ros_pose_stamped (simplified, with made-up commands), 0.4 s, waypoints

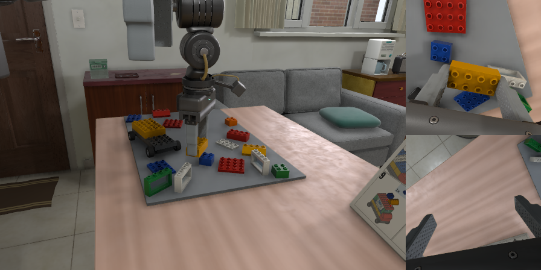R 457 -75 1161, 0 0 -100, 0 100 0, 110. L 493 226 915, 0 0 -100, -29 -96 0, 62. Base. Camera 510 -375 1184, -1 92 -38, 100 2 2
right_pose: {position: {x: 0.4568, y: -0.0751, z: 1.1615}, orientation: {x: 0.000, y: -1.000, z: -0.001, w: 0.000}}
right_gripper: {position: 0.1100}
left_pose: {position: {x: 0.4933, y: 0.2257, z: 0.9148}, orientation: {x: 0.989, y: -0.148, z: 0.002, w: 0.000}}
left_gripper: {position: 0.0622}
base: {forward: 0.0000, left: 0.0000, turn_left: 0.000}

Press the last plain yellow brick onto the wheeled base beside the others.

right_pose: {position: {x: 0.4571, y: -0.0741, z: 1.1613}, orientation: {x: 0.000, y: -1.000, z: 0.000, w: 0.000}}
left_pose: {position: {x: 0.4193, y: 0.3090, z: 0.9185}, orientation: {x: 0.933, y: -0.361, z: 0.002, w: 0.000}}
left_gripper: {position: 0.0512}
base: {forward: -0.0001, left: 0.0000, turn_left: 0.000}
